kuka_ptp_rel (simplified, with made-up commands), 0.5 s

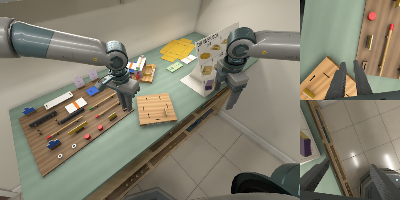R joints 110 72 -112 129 -93 94 -29, 444 -435 125, -2 -21 -98, -100 9 0, 100. L joints 104 14 -110 108 -82 70 -132, 519 -11 91, 0 -1 -100, 67 74 -1, 19. Torso joints 654. Base. Camera 131 -21 576, 63 -16 -76, -24 -97 0

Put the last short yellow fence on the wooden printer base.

R: PTP_REL {A1 -0.06, A2 0.12, A3 -0.04, A4 -0.09, A5 -0.09, A6 -0.09, A7 -0.20}
L: PTP_REL {A1 -1.61, A2 6.43, A3 -2.07, A4 2.36, A5 -3.50, A6 -1.10, A7 -14.25}
